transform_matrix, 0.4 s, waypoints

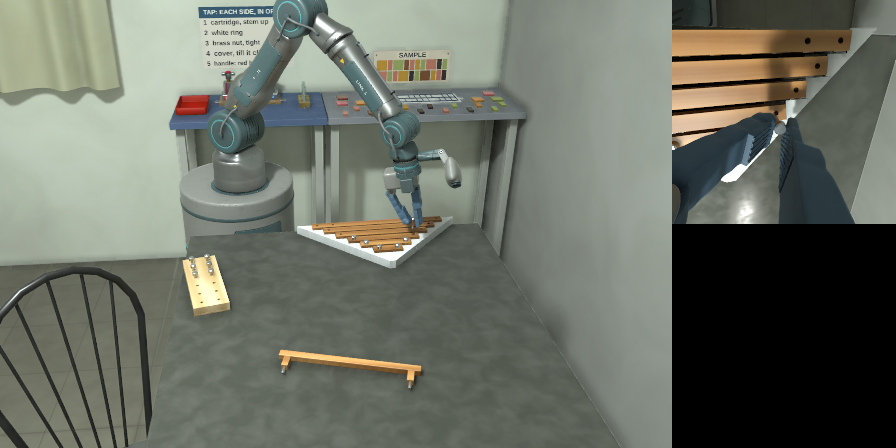R 514 297 823, 13 16 -98, 63 75 21, 11. Base. Camera 1700 -596 1584, -77 43 -46, 48 88 0
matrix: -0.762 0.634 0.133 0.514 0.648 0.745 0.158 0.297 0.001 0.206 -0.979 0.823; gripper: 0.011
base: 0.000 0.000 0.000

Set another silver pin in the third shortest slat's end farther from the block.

matrix: -0.763 0.627 0.160 0.515 0.647 0.738 0.193 0.298 0.003 0.251 -0.968 0.812; gripper: 0.000
